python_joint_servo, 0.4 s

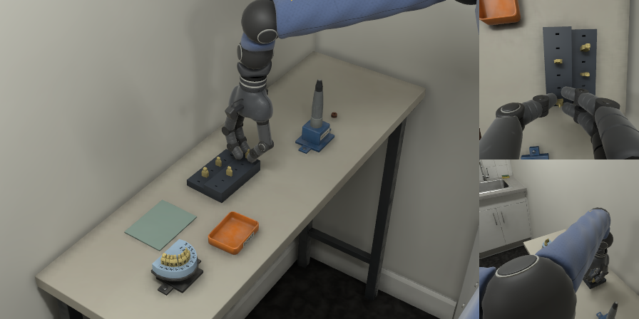R joints 114 28 -118 91 -69 23 146, 850 -146 56, 0 8 -100, 99 10 1, 7, tips 0 -15 176, 15 13 177, -15 16 178. Torso joints 571. Base. Camera -181 795 1126, 59 -52 -62, -67 -75 0
arm.servo_j([1.992, 0.493, -2.056, 1.587, -1.212, 0.394, 2.552])
arm.gripper.move(0.007)
arm.move_thumb(0.000, -0.015, 0.176)
arm.move_index(0.015, 0.013, 0.177)
arm.move_middle(-0.015, 0.016, 0.178)
torso.move(0.571)
base.move(0.000, 0.000, 0.000)

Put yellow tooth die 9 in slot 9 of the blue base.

arm.servo_j([1.994, 0.492, -2.055, 1.585, -1.215, 0.397, 2.549])
arm.gripper.move(0.000)
arm.move_thumb(0.000, -0.013, 0.175)
arm.move_middle(-0.015, 0.012, 0.176)
